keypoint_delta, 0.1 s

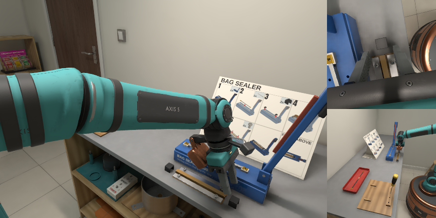R 208 453 447, 30 93 -23, -61 0 -79, 44. Base. Camera 518, 1 42 91, 100 -2 0

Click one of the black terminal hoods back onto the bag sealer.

R501504499 B500500500
